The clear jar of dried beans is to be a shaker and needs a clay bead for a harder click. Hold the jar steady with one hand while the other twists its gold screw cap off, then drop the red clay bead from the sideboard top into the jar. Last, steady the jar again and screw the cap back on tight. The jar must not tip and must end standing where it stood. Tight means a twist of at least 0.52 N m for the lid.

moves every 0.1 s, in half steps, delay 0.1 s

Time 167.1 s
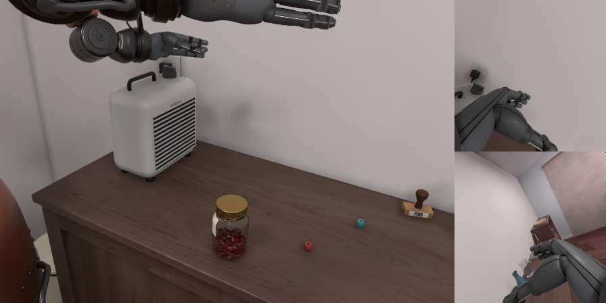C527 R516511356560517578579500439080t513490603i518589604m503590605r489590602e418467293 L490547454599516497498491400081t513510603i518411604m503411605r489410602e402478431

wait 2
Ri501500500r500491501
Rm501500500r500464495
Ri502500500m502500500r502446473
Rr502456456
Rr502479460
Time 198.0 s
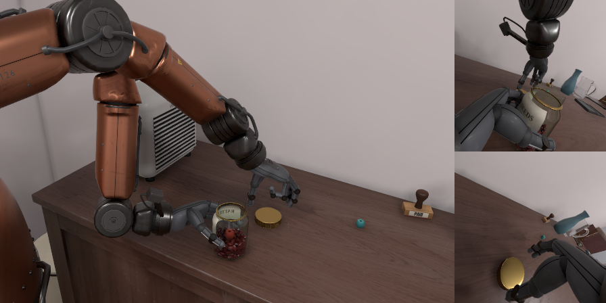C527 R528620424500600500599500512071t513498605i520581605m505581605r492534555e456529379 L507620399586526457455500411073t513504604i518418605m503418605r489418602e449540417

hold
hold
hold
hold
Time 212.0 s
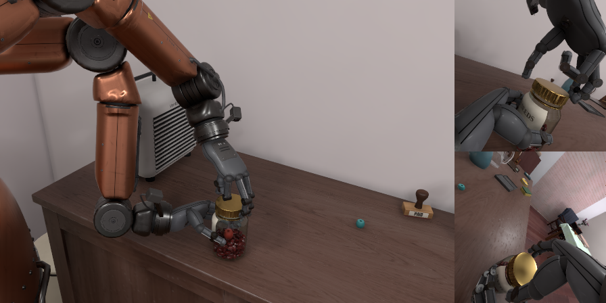C527 R506604400500600500557500418071t513497604i520581605m506581605r492534555e447511379 L507620399586526457455500411059t514497604i517426605m503426605r490425602e449540417

R500498500499456498500
R500498500499430498500
R503500500500410500500e477452483
R503500500500402500500
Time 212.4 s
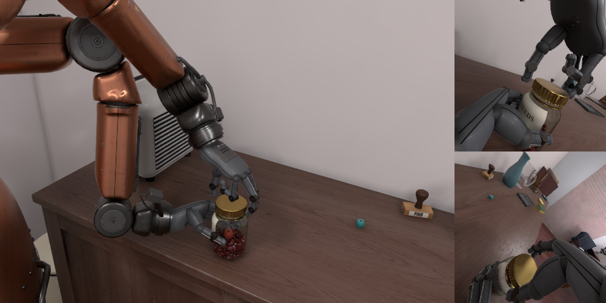C527 R506604400501600500585499448070t513498604i520581605m506581605r492534555e444506378 L507620399586526457455500411059t513497604i517426605m503426605r490425602e449540417

R501500502500402500500
R497502503500412500500
R493504501498428501500e417548564
R494500502498432501500e442556553
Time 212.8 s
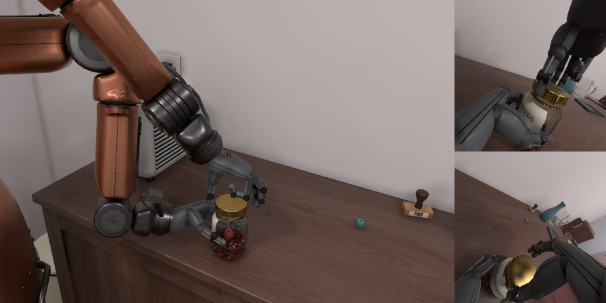C527 R506605400500600499599500513070t513498604i520581605m506581605r492534555e435501380 L507620399586526457455500411059t513497604i517426605m503426605r490425602e449540417

R501496504501422502500
R504498502503408500500
R501500502500400500500e550528496
R500500503500398500500 Lt501448482
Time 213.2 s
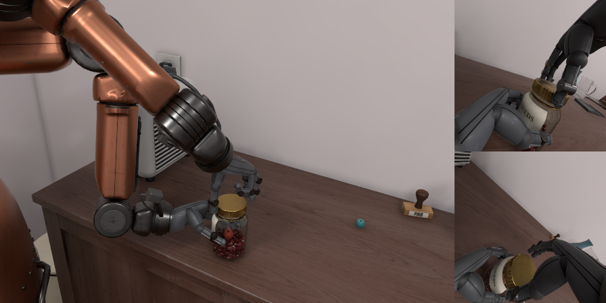C527 R506605400500600499579500561070t513498604i520581605m506581605r492534555e430511387 L507620399586526457455500411059t513497604i517426605m503426605r489425602e449540417

R498502501501400502500e576518474
R500500500501400502500
R497500500501400502500e568534475
R497500500500402500500
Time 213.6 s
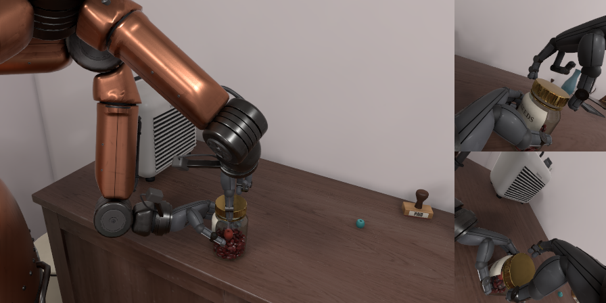C527 R506605400501600500505500600070t513498604i520581605m506581605r492534555e445516383 L507620399586526457455500411059t512497604i517426605m503425605r489425602e448540417

R497502500498418501500
R500500500498440501500
R500500500501468502500
hold
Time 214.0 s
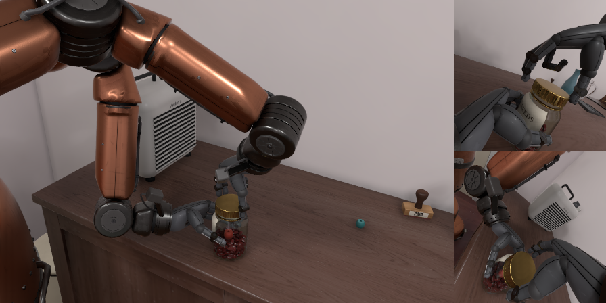C527 R506605400500600500452501588070t513498604i520581605m506581605r492534555e455523378 L507620399586526457455500411059t512497604i517426605m503425605r489425602e448540417

R498498501500498500500
hold
hold
hold
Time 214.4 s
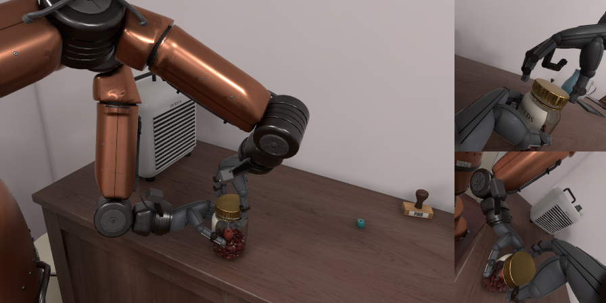C527 R506605400500600500450500587070t513498604i520581605m506581605r492534555e456524378 L507620399586526457455500411059t512497604i517426605m503425605r489425602e449540417

hold
hold
R496502495t500507500i500494500m500495500
R495502491
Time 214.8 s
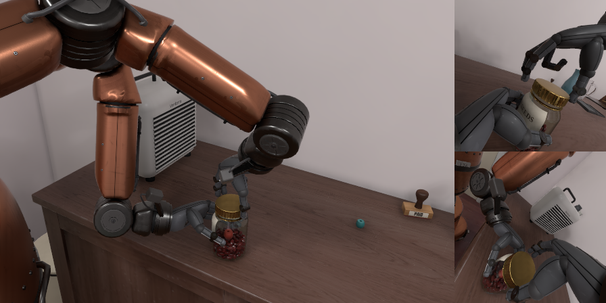C527 R506605400500600500450500587070t513498604i520580605m506581605r492534555e456524378 L507620399586526457455500411059t512497604i517426605m503425605r489425602e449540417

R495500494t500507500i500494500m500495500
Rt500507500i500494500m500495500
R500500500t500506500i500494500m500495500
Rt500501500i500494500m500495500
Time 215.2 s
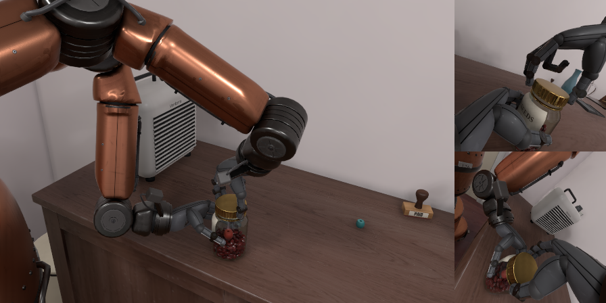C527 R505605399500600500450500587055t513505604i520572605m506574605r492534555e456523378 L507620399586526457455500411059t512497604i517426605m503425605r489425602e449540417

Ri500499500m500495500
Rt500502500m499500500
Rt501520499i499492500m500493499r500500499
Rt502537493i499483498m500485497r500500498
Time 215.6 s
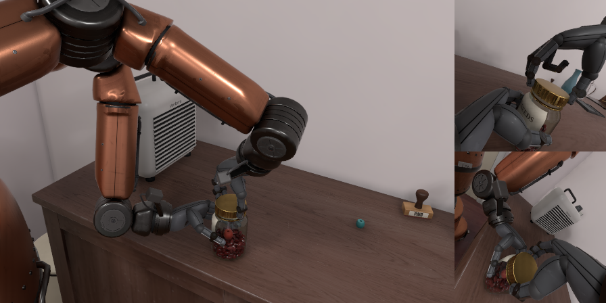C527 R505605399500600500450500587054t513505604i520571605m505572605r492534555e456523378 L507620399586526457455500411059t512497604i517426605m503425605r489425602e448540417

Rt504547485i498476496m500478494
R498500501500504500500r500500498
R498500501500522500500t504545483i497475495m499477493r500500498
R500500500500546500500r500500498
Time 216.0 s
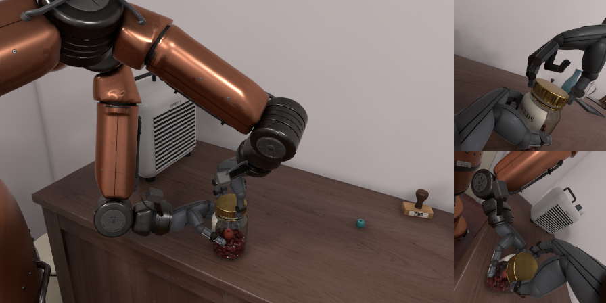C527 R505605399500600500453500588049t513509605i520570605m506571605r492534553e455523378 L507620399586526457455500411059t512497604i517426605m503425605r489425602e448540417

R500500500502574499500r500500498e460472518
R500500503502594499500
R501500502500602500500t504545484i498475495r500500498e436470527
R501500502500604500500
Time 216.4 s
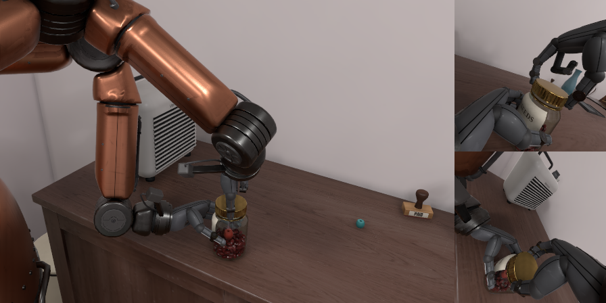C527 R505605399500600500510500599049t513509604i520570605m505571605r492534551e447517381 L507620399586526457455500411059t512497604i517426605m503425605r489425602e448540417

R501500502502602499500e426482527
R500500500502604499500r500501498
R500500500502604499500e435486517
R500500500500602500500
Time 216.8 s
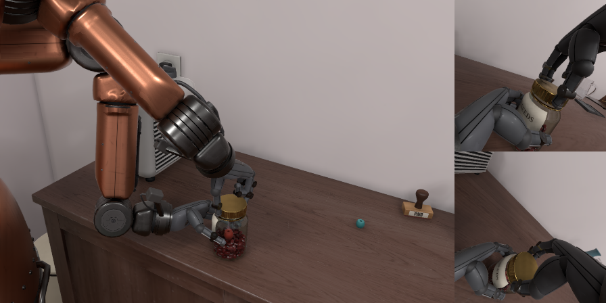C527 R505606399500600500577500563049t513509604i520570605m505571605r492534549e432512387 L507620399586526457455500411059t512497604i517426605m503425605r489425602e449540417

R502502499500594500500
R504500499500586497500r500501499
R504500499500586497500
R503498500499594498500e560494469
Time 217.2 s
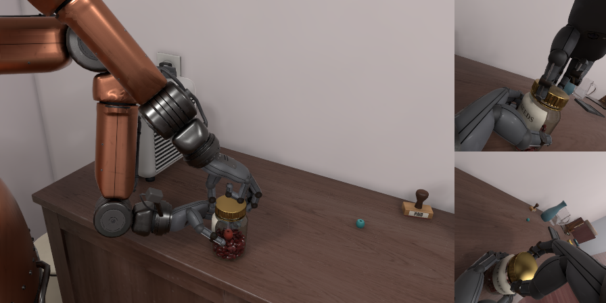C527 R505606399500600501600500499049t513509604i520570605m505571605r492535547e432503382 L507620399586526457455500411059t512497604i517426605m503425605r489425602e449540417

R500500497498594501500
R500500497498586501500e540532497
R497500497500570500500e536532498
R497500497500548500500
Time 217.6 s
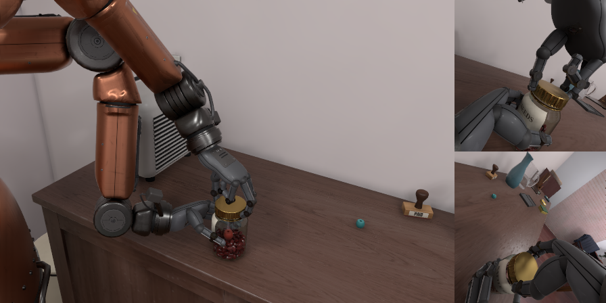C527 R506606399500600500578500438049t510509604i521570605m505571605r492536547e443505378 L507620399586526457455500411059t512497604i518426605m503425605r490425602e449540417

R499500498498528501500
hold
Rt512544484
hold
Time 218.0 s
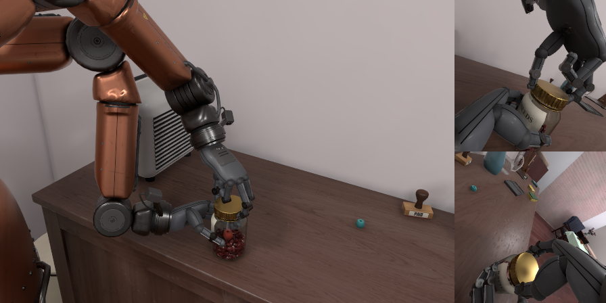C527 R506606399500600500566500425048t506510604i522570605m506572605r492536547e446509378 L507620398586526456454500411059t511497604i518426605m504425605r490424602e448540417

R497500497500502500500t514544484i495475495m499475493
Lt505448482r500507500
Rt515544484
hold
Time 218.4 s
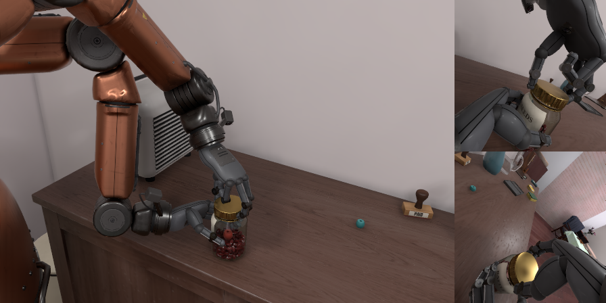C527 R506606399500600500566500425049t507509604i521570605m507572605r492536547e446509378 L507620398586526456454500411059t511497604i518426605m504425605r490424602e448540417

R499500498500504500500
R499500498500510500500t515545483
R499500498498514501500
R499500498498516501500
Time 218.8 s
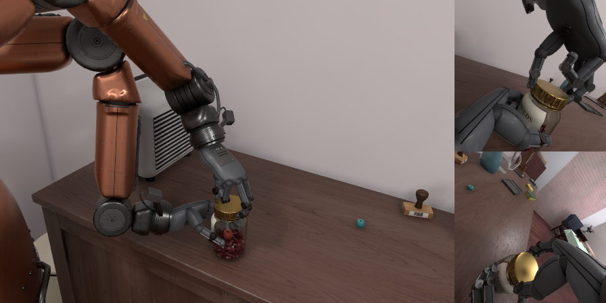C527 R506606399501600500563500423049t508509604i521570605m507572605r492536547e446510379 L507620398586526455454500411059t511497604i518426605m504425605r490424602e448540417

R499500498500514500500
Rt518545483i495474494m497475493
R499500498
hold
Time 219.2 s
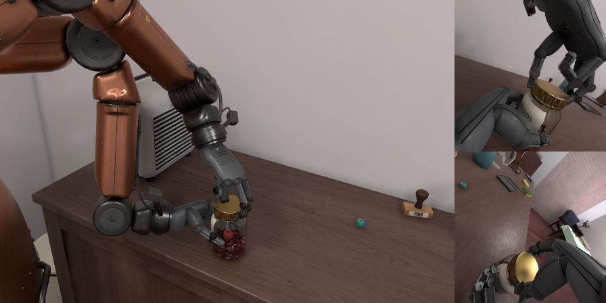C527 R506606399501600500559499419049t507510604i522570605m507572605r492536547e447511379 L507620398585526455453500412059t511497604i518426605m504425606r490424602e448540418

Rt520545482
hold
hold
Lt506448482r500507500
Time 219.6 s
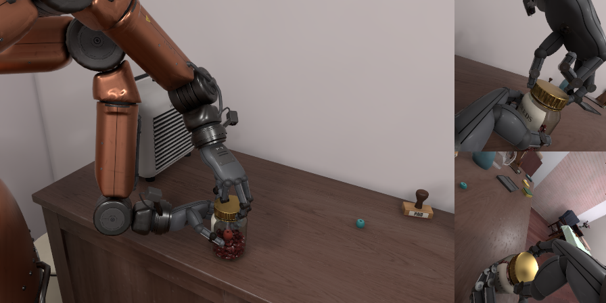C527 R506606399501600500559499420049t508510604i521570605m507572605r492536547e447511379 L507620398585526454453500412059t511497604i518426605m504425606r490424602e448539418

hold
hold
hold
hold
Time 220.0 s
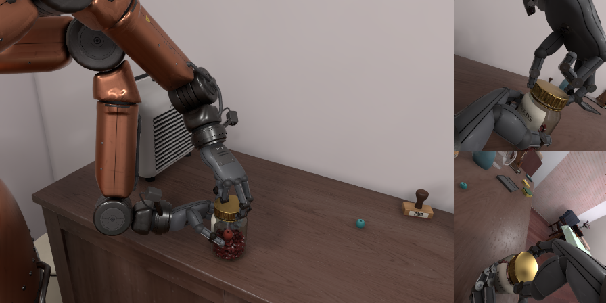C527 R506606399501600500560500420049t508510604i521570605m506572605r492536547e447511379 L507620398585526454453500412059t512497604i518426605m504425606r490424602e448539418

hold
hold
hold
hold
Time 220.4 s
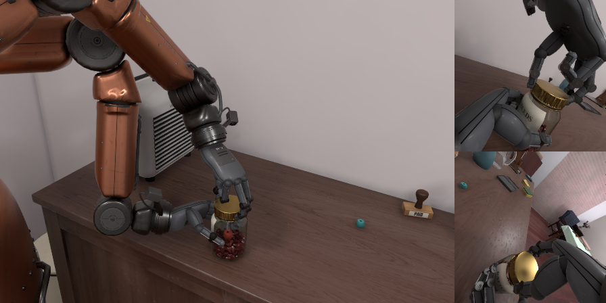C527 R506606399501600500560500420049t508510604i521570605m506572605r492536547e447511379 L507620398585526454453500412059t512497604i518426605m504425606r490424602e448539418

hold
hold
hold
Lt507448482
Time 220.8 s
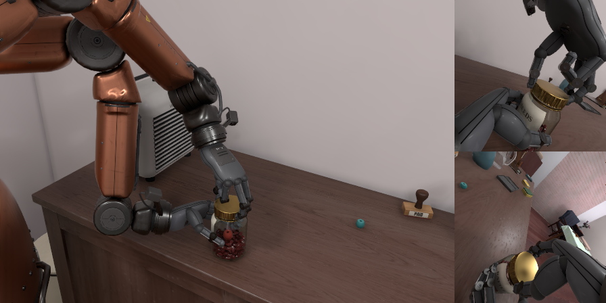C527 R506606399501600500560500420049t508510604i521570605m506572605r492536547e447511379 L507620398585526454453500412059t512497604i518426605m504425606r490424602e448539418

hold
hold
hold
hold
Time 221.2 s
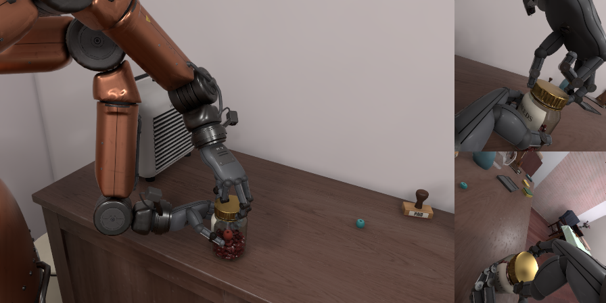C527 R506606399501600500560500420049t508510604i521570605m506572605r492536547e447511379 L507620398585526454453500412059t512497604i518426605m504425606r490424602e448539418

hold
hold
hold
hold
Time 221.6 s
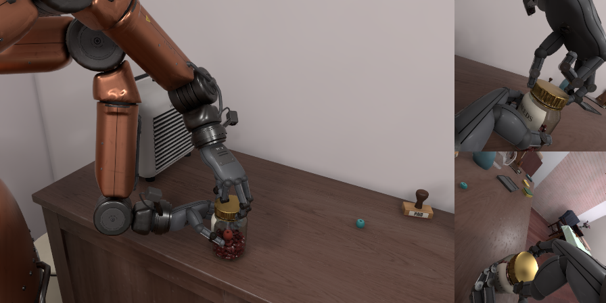C527 R506606399501600500560500420049t508509604i521570605m506571605r492536547e447511379 L507620398585526454453500412059t512497604i518426605m504425606r490424602e448540418

hold
hold
hold
hold
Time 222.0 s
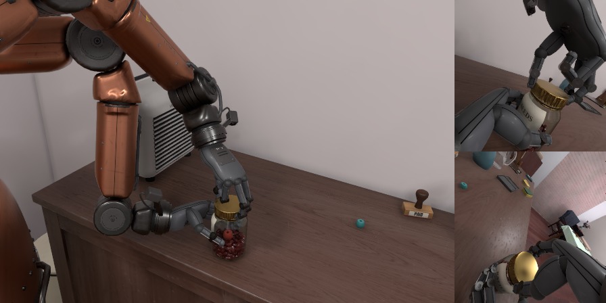C527 R506606399501600500560500420049t508509604i521570605m506571605r492536547e447511379 L507620398585526455453500412059t512497604i518426605m504425606r490424602e448540418

hold
hold
hold
hold
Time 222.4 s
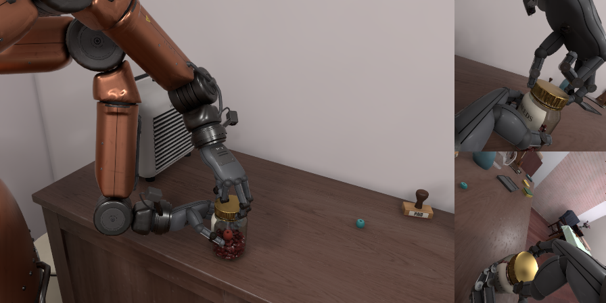C527 R506606399501600500560500420049t508509604i521570605m506571605r492536547e447511379 L507620398585526455453500412059t512497604i518426605m504425606r490424602e448540418

R499500498500508500500
R499500498500512500500
hold
hold
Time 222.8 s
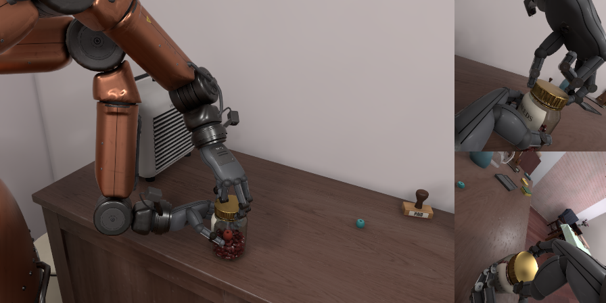C527 R506606399501600500557500418048t508510604i521570605m506571605r492536547e447511379 L507620398585526455453500412059t512497604i518426605m504425606r490424602e448540418

hold
R502500499501498502500t511525496i497486499m498488498 Lt503471497i499517499m500510499r500503500
R502500499500490500500t500501500i500499500m500499500 Lt501500500i500501500m500501500r500501500
R499498498500494500500t500498500i500502500m500502500 Lt500502500i500498500m500498500r500498500
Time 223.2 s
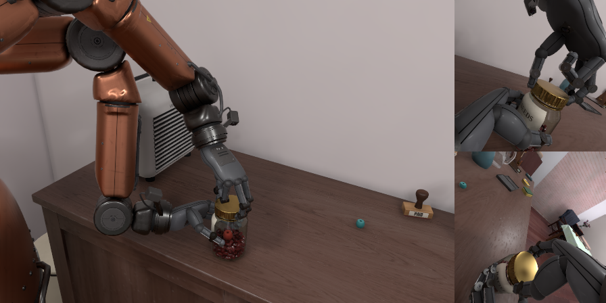C527 R506606399500600500560500420049t508509604i521571605m506571605r492536547e447511379 L507620399585526455453500412060t512498604i518426605m504425606r490424602e448540418

R499500498500500500500t500496500i500504500m501504500 Lt500503499i500496500m500496500r500495500
R500500500t502488499i499510500m500510500r500499502 Lt500511498i500490500m500489500r500490500
Rt504484499i499513500m500514500r500499504 Lt501516497i500488500m500486500r500488500
Rt504491500i499509500m499508500r500499504 Lt500510499i500492499m500490499
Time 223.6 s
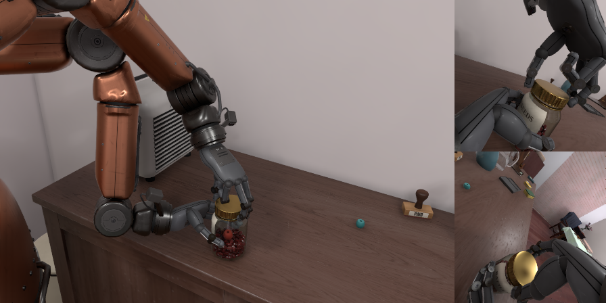C527 R506606399500600500562500421065t509501604i521578606m506578605r492535548e446510379 L507620399586526457455500411075t513506603i518418605m504418606r490417603e448540417

Rt503498501i499501500m499501500r500499505 Lt500502500m500496499
Rt502503501i499497500m499497500r500499505 Lt500496501m500501499r500500499
R500496500 Lt500496501r500501500
R499476498500502500500 Lm500501500r500501500
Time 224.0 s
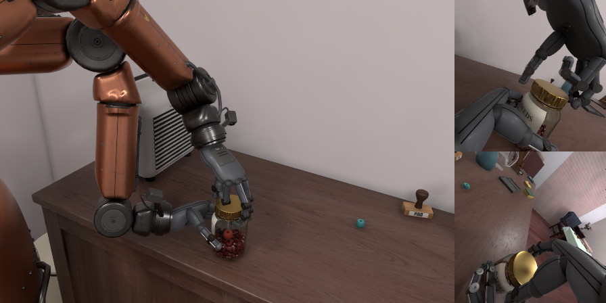C527 R506606399500600500561500421074t512496604i520582606m505582605r492534554e446510379 L507620399586526457455500411081t513511603i518416606m504412605r490411602e449540417

R493452495t500501500 L496498501t500499501
R481440487500492500500 L481492509
R472440480500480500500 L465488517
R466452476500472500500 L446480526
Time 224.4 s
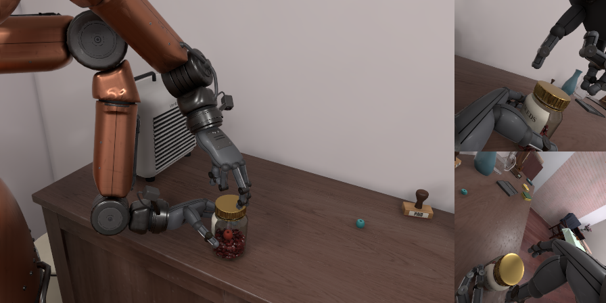C527 R503596397500600500564500423072t513497605i520582606m505582605r492534555e444503376 L504619400586526457455500411081t513509604i518416606m504412605r490412602e448539418

R465466475500468500500 L434474534
R470476481498474501500 L432470535
R478482487498482501500 L437466531e487470525
R491490492499490498500 L452468523e489472518
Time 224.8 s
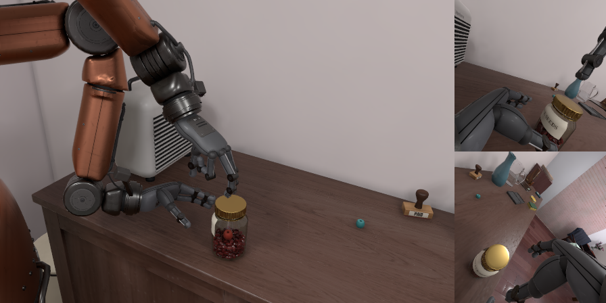C527 R496589393500600500579500438072t513497605i520582606m505582605r492534555e436491370 L490614407586526457455500410081t513509604i518416606m504412605r490412602e446534424

R496498495 L466476516e492480512
L482486507
R500500500 L495496504
hold
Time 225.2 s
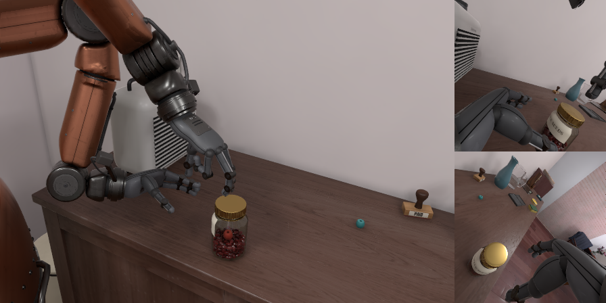C527 R495589392501600500580499441072t513497605i520582606m505582605r492534555e434489369 L484609410586526457455500411081t513509604i518416606m504412605r490412602e444530427

hold
hold
hold
hold
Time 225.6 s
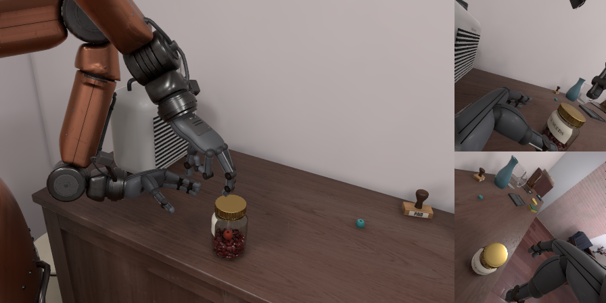C527 R495589392501600500580499440072t513497605i520582606m505582605r492534555e434489369 L484610410586526457455500411081t513509604i518416606m504412605r490412602e444530427

hold
hold
hold
hold
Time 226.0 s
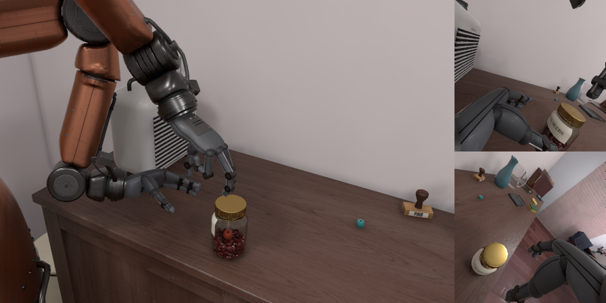C527 R495589392501600500580499440072t513497605i520582606m505582605r492534555e434489369 L484610410586526457455500411081t513509604i518416606m504412605r490412602e444530427

hold
hold
hold
hold
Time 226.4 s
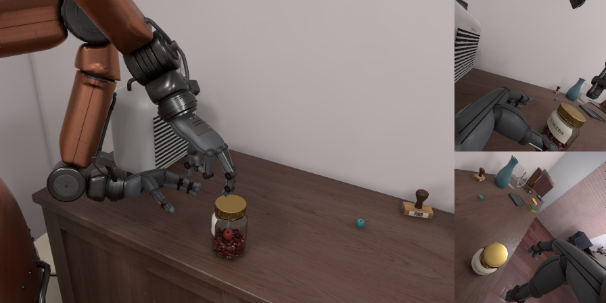C527 R495589392501600500580499440072t513497605i520582606m505582605r492534555e434489369 L484610410586526457455500411081t513509604i518416606m504412605r490412602e444530427

hold
hold
hold
hold
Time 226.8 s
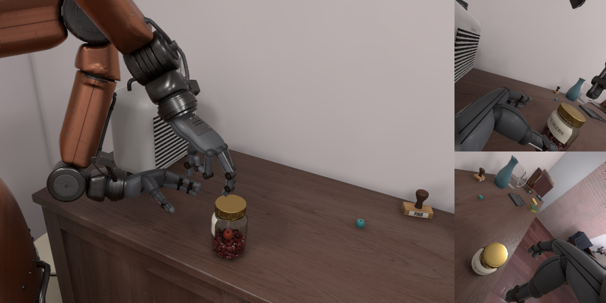C527 R495589392501600500580499440072t513497605i520582606m505582605r492534555e434489369 L484610410586526457455500411081t513509604i518416606m504412605r490412602e444530427

done
